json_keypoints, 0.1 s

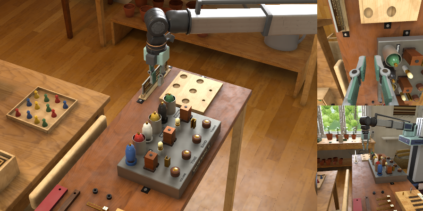R 778 566 152, 0 1 -100, -100 1 0, 17. Base. Camera 142 1767 1204, 35 -67 -65, -89 -46 -1
{"arm": {"points": [777.7, 565.0, 272.4, 796.2, 565.7, 152.3, 758.8, 566.2, 152.4]}, "base": [0.0, 0.0, 0.000]}

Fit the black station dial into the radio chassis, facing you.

{"arm": {"points": [812.9, 503.7, 263.9, 831.6, 503.5, 143.9, 794.3, 503.7, 143.9]}, "base": [0.0, 0.1, 0.000]}
